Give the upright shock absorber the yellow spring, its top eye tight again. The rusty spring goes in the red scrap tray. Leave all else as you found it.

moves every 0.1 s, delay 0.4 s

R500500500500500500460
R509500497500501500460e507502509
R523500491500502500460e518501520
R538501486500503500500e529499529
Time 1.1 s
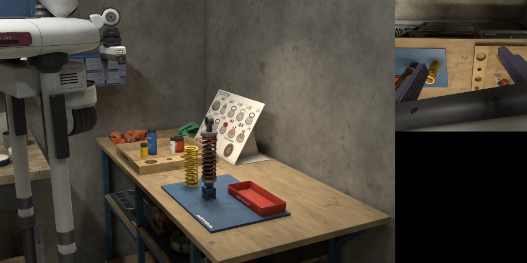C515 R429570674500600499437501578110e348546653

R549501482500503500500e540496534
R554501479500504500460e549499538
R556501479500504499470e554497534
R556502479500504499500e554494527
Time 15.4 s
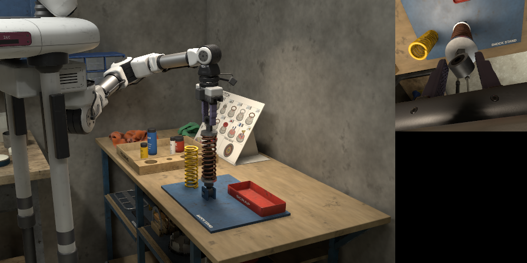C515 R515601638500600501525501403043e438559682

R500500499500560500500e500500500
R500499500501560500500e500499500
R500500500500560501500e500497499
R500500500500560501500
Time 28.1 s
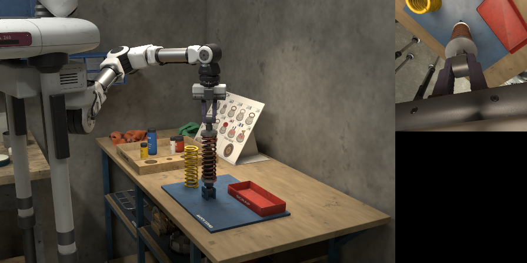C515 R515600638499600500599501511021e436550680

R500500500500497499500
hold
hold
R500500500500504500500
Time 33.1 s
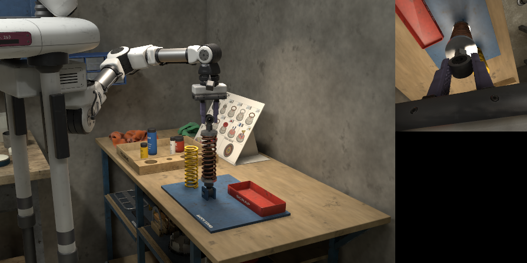C515 R515600638500600500409500459031e436550680

R500498501500445499500e498497499
R500497501500444499500e499499500
R500497501500444499500
R500497500500445499500e499500501
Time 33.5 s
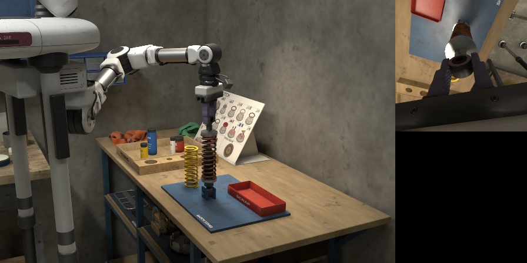C515 R515600638500600500462500407031e436551680

R500496500500449499500e499499500
R500496500500466499500
R499498501
hold
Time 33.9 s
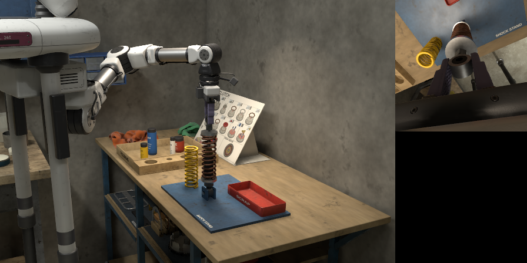C515 R515600638500600500538500407031e435549679

R500501500
hold
R500496500500500500500
R500489500
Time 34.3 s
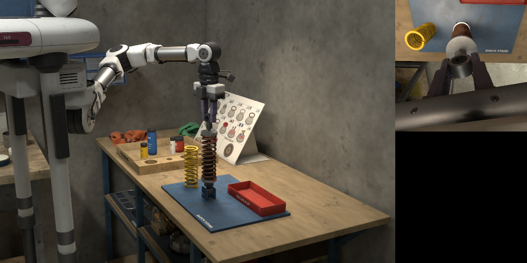C515 R515599638500600500564500423031e435549679

R503483507
R508478520
R514485535
R518501546
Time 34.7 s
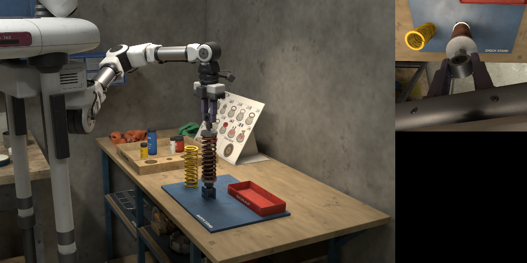C515 R515597638500600500564500423031e435548679

R518522547
R517536542
R514546534
R511552527
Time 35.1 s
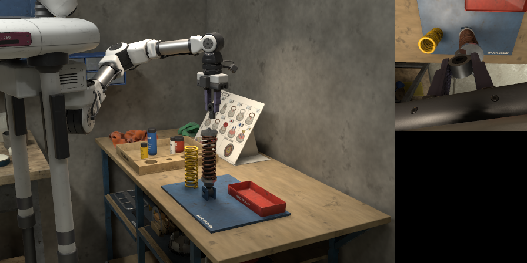C515 R520592650500600500564500423031e436548679

R508556521
R506557516
R505558512
R504558508
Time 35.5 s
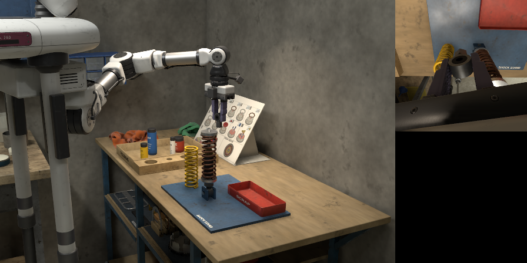C515 R526609665500600500564500423031e437558682

R503559506e504533504
R502559505
R501554503
R500544502
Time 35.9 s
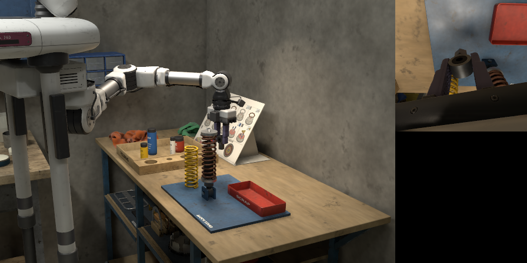C515 R528633670500600500563500423031e439569684

R500529501
R500513501
R500503500
hold
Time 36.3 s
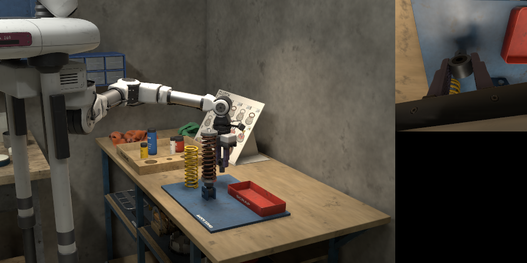C515 R528655671500600500563500423031e440581685

hold
R500505500
R500510500
R500513500
R500511500501500500513
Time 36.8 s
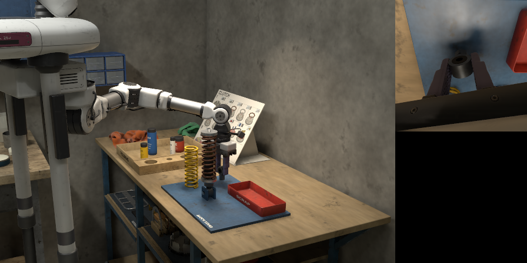C515 R528658671500600500563500423031e440583685

R500507500
hold
hold
hold
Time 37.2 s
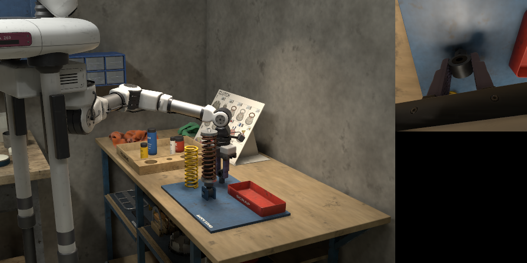C515 R528662671500600500563500423031e440585685

hold
R500500500
hold
hold
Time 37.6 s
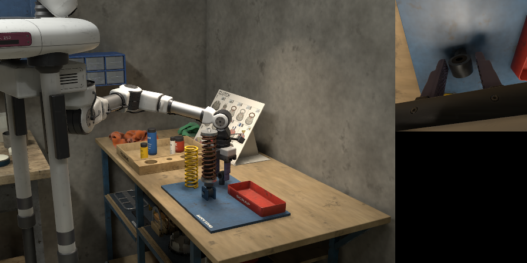C515 R528664671500600501563500423044e441585685

R500486500
R500470500500500500533
R500455499
R499448498
R498444496
R497444494
R497445490
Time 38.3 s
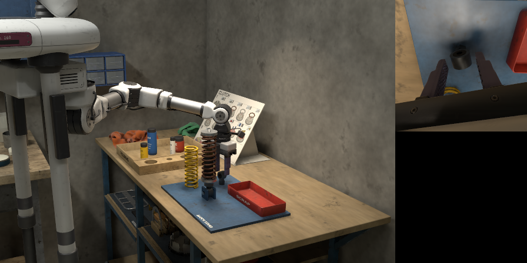C515 R528654671501600501563500423048e440580685

R495446487
R493448481
R490451476499500501500
R488456469e496479495
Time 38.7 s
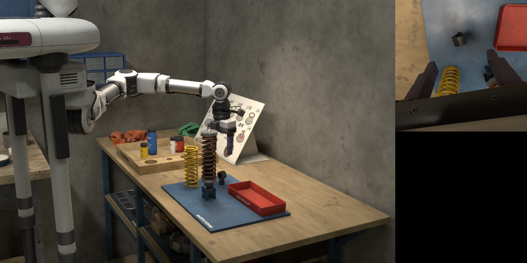C515 R527631669501600501564500423077e438568684

R486462464e496481495
R483471457e496482495
R482479454e497484495
R483489459e499489496
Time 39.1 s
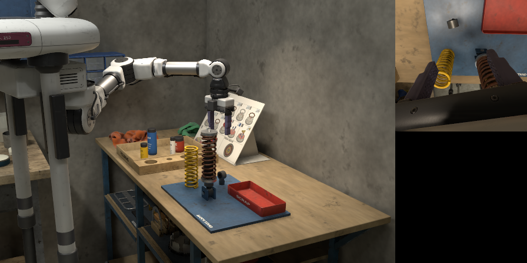C515 R524611660500600500563500423077e436558682

R487495468e500493497
R493499482e501497499
hold
hold
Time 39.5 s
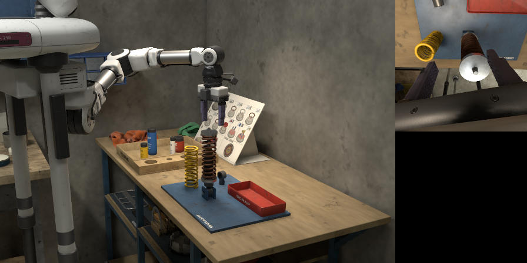C515 R517601642500600501564500423077e435551680

hold
hold
R500510500500500500491
R500519499
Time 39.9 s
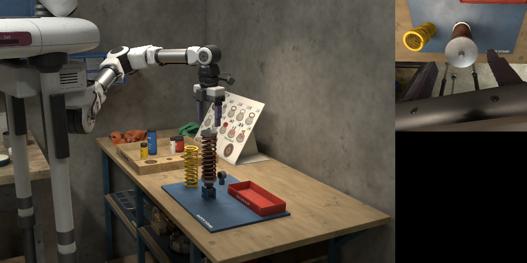C515 R515601638500600500564500423077e435551680

R500523500
R501519500
R500512500
R500504500
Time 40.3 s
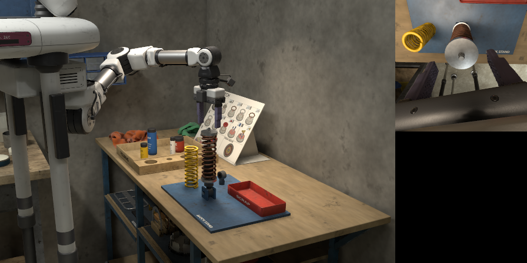C515 R515605638500600500564500423077e436552681

hold
R500499500500500499484
R500500500
R500500500500500500500
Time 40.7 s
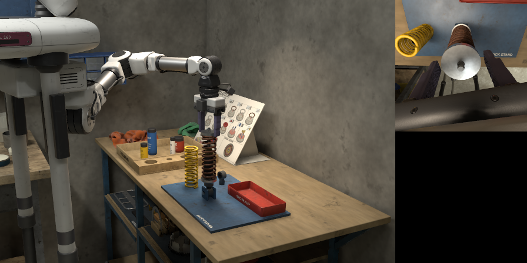C515 R515610638500600500564500423068e436554681

hold
hold
hold
R500491500
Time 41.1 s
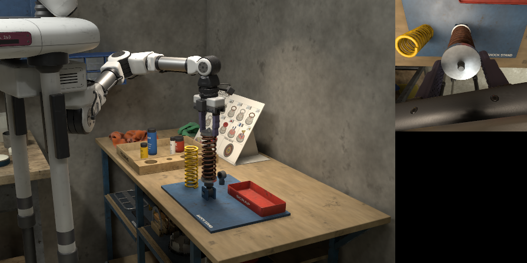C515 R515610638500600500564500423056e436554681

R500482500
R500475500
R499473497
R497474486
R494478473
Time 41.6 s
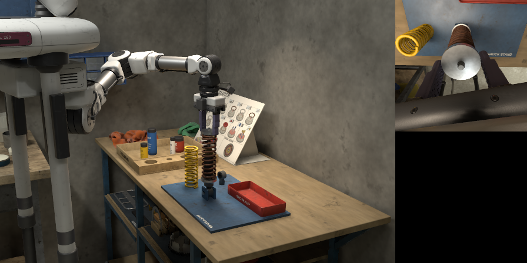C515 R515607638500600500564500423056e436553681

R492497462e514503496
R492518459e520519501
R493538464e520524503
R495547473e515521503
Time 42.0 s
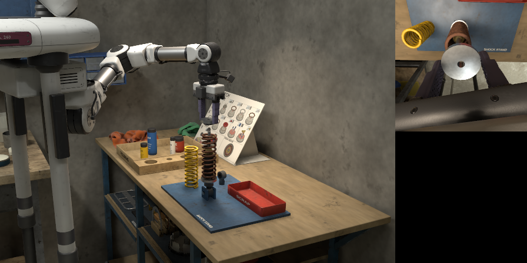C515 R514597633500600500564500423056e436547678

R496552481
R497554486
R498555490
R499556492
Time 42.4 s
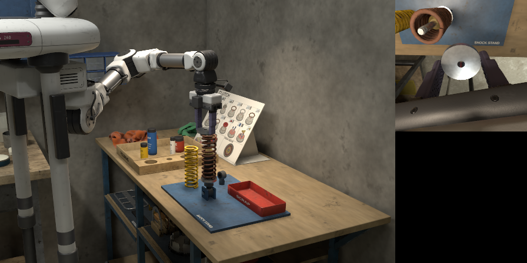C515 R511609618500600501564501423056e444555679

R499555495
R499555496
R500556498
R500554499
